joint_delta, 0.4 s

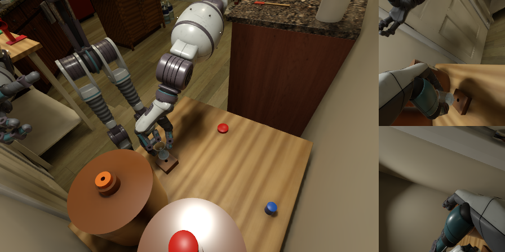R joints -30 13 18 138 88 -22 41, 411 -247 374, 56 80 21, 83 -54 -15, 119, tips 21 -14 152, 30 130 154, 6 130 155. L joints 63 37 -86 102 75 -39 -57, 561 -49 107, 37 -13 -92, 32 95 0, 18, tips 21 -31 153, 23 -83 155, 9 -55 79. Torso joints 568. Base. Camera 916 -162 628, -52 36 -77, 67 74 -11

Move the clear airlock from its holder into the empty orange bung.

R500500500500501500500500t500500500i500500500 L534499522538495456561485t501485496i502516496m500500500 B500500500
